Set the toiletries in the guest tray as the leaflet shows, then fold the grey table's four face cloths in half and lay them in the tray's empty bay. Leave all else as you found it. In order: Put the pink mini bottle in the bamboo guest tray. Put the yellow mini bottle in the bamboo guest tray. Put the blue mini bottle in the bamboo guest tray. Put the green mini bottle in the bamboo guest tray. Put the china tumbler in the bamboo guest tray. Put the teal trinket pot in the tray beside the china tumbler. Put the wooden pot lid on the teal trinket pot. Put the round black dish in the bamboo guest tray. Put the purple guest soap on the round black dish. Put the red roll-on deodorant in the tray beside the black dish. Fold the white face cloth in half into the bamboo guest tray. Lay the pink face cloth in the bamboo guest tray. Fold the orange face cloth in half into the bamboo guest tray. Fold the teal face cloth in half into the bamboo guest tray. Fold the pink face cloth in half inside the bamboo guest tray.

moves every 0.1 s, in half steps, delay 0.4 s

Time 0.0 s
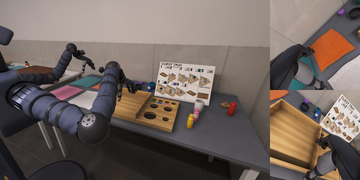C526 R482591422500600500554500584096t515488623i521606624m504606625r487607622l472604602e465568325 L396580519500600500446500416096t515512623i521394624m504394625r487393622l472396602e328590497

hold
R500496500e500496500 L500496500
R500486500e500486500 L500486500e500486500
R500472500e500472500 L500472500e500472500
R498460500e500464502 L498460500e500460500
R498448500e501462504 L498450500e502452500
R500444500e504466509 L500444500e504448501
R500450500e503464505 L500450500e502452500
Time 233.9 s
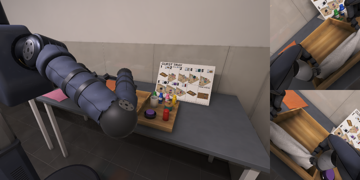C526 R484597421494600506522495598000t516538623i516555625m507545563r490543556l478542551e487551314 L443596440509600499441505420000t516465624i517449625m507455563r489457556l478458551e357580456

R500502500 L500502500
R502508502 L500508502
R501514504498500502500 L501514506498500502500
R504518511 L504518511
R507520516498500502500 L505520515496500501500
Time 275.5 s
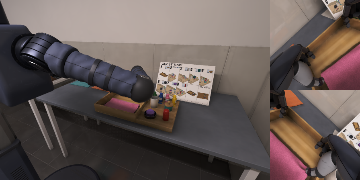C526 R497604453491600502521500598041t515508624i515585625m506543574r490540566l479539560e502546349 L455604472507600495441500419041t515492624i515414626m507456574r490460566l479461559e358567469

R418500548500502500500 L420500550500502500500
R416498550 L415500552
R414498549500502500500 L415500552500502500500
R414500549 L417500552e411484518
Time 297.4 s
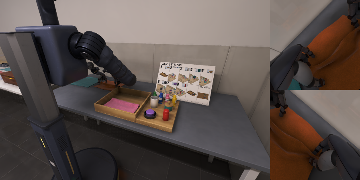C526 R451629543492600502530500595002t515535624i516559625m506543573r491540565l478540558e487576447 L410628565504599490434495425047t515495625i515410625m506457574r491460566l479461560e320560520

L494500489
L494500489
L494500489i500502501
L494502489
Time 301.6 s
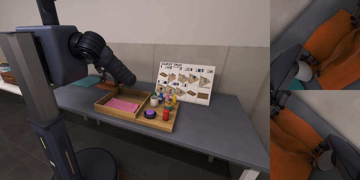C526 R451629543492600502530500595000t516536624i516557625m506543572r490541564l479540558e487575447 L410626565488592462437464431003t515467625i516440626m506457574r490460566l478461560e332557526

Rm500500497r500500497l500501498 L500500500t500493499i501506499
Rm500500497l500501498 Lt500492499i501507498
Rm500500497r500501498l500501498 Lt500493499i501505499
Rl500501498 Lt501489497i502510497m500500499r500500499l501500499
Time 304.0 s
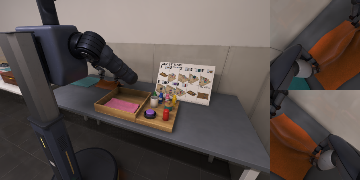C526 R450616542492600502529500596000t516537624i516556624m507545563r490542556l478542551e490572448 L410615564497598479435482426000t515461626i516446626m506455563r490458556l478458551e322554524

R496464497e511484508 L498476498513498494500
R499462494502498498500 L499470496511498494500
R501456492 L499462492511500494500e480484498
R502452490502498498500 L500454488509500496500
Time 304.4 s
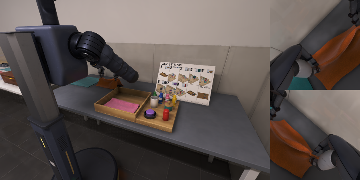C526 R450608542493600502528500596000t516537624i516556624m507545563r490542556l478542551e491570450 L410610564501599488435492424000t515461626i516445626m506455563r490457556l478458551e318553523

R502452488504498499500 L501448486507498497500
R503452486 L501446482505498497500
R502450488502500498500 L501444482505498497500
R500452488505498497500 L501444484504498499500
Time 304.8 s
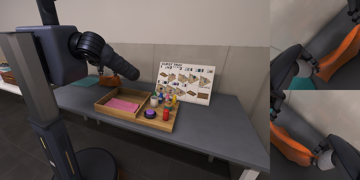C526 R450599541494600503526498596000t516537624i516556624m507545563r490543556l478542551e494567451 L410602563506600496436501423000t515461625i516445626m506455563r490457556l478458551e314550523

R500456488 L501446484504498499500
R502462490502498498500 L501452486
R501472494 L500466490502500498500
R501484496 L499480496
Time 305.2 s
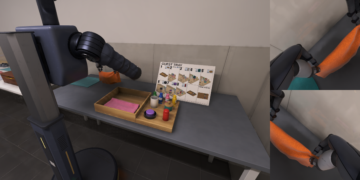C526 R451589538496600507525495597000t516537624i516556624m507545563r490542556l478542551e496564451 L410591559508600500437505422000t515461625i516445626m506455563r490457556l478458551e312547523

L498492498
hold
hold
hold
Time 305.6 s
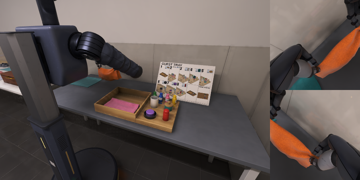C526 R451583537496600508525493597000t516537624i516556624m507545563r490542556l478542551e498562451 L410583557509600502438507422000t515461625i516445626m506455563r490457556l478458551e311545523

hold
hold
hold
hold
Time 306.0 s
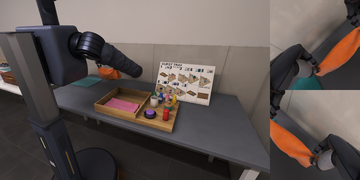C526 R451583537496600508525493597000t516537624i516556624m507545563r490542556l478542551e498562451 L410583557509600502438507422000t515461625i516445626m506455563r490457556l478458551e311545523

hold
hold
hold
hold
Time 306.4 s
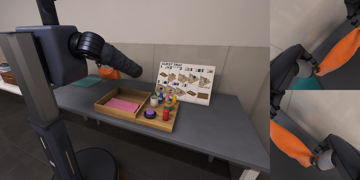C526 R451583537496600508525493597000t516537624i516556624m507545563r490543556l478542551e498562451 L410583557509600502438507422000t515461625i516445626m506455563r490457556l478458551e311545523

hold
hold
hold
hold
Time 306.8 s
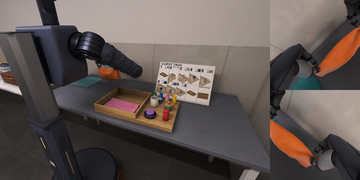C526 R451583537496600508525493597000t516537624i516556624m507545563r490542556l478542551e498562451 L410583557509600502438507422000t515461625i516445626m506455563r490457556l478458551e311545523

hold
hold
hold
hold
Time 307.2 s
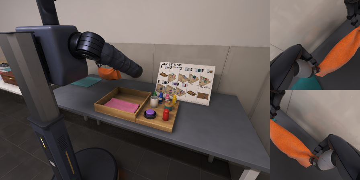C526 R451583537496600508525493597000t516537624i516556624m507545563r490542556l478542551e498562451 L410583557509600502438507422000t515461625i516445626m506455563r490457556l478458551e311545523

hold
R507500493 L507500493
R515500484e517496485 L517500485
R527500472e530496471 L529498473502498500500
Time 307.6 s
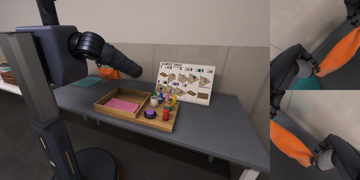C526 R451583537496600508525493597000t516537624i516556624m507545563r490542556l478542551e498562451 L410583557509600502438507422000t515461625i516445626m506455563r490457556l478458551e311545523

R539498462 L537498462
R549500454 L547500452
R552500450502498500500 L552500447e552516516
R554500449 L555500445
R556500447 L554498447
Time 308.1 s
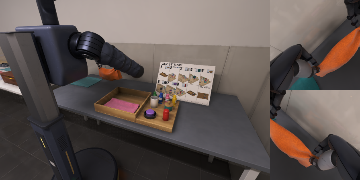C526 R455583533496600508525493597000t516537624i516556624m507545563r490542556l478542551e503562446 L414583553509600502438507422000t515461625i516445626m506455563r490457556l478458551e316547525

R556498447 L554498447500498500500
R554500449500500498500 L554500447
R554500449500498498500 L555500445
R554500449e534472425 L554500447502500500500
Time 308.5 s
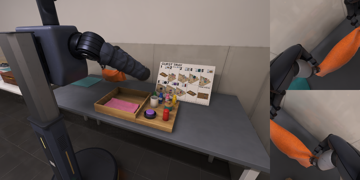C526 R466583522496600509524492597000t516537624i516556624m507545563r490542556l478542551e512562432 L425583542509600503438507422000t515461625i516445626m506455563r490457556l478458551e327552528

R554500447 L554500447
R554500447 L554500447
R554500447 L554500447500498500500e574508493
R556498449 L554498447e575504491
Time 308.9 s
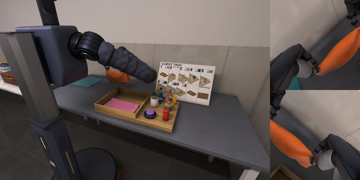C526 R478583511497600509523492597000t516537624i516556624m507545563r490543556l478542551e519558416 L437583531509600503439508421000t515461625i516445626m506455563r490457556l478458551e343556528

R554500449500498500500 L552498447
R554500447 L553500445
R554500447 L555500445
R554500449 L552502447502498500500
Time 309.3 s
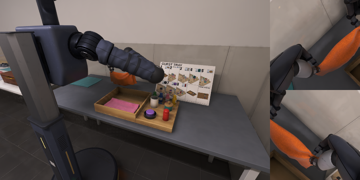C526 R490583500497600509523492597000t516537624i516556624m507545563r490542556l478542551e524550399 L449583520509600504440508421000t515461625i516445626m506455563r490457556l478458551e358558527

R549506454500498500500 L547508452
R544516461 L542514459e549502476
R531526473 L530526471e530506483
R519534483498500500500 L519534483498500500500
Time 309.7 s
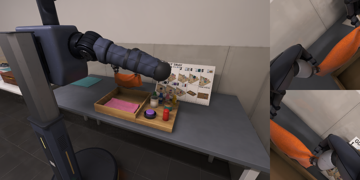C526 R502583489497600509522492597000t516537624i516556624m507545563r490543556l478542551e526539383 L460583508508600504440508420000t515461625i516445626m506455563r490457556l478458551e374560522

R510540492 L509542494
R505540497498500500500 L504540499
R502536498 L502534498
R500526500 L502524498498500500500
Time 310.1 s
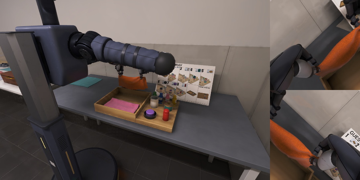C526 R510587482497600509521492597000t516537624i516556624m507545563r490542556l478542551e525532375 L468587500508600504441508420000t515461625i516445626m506455563r490457556l478458551e381562517

L500512498
R500502500
hold
hold
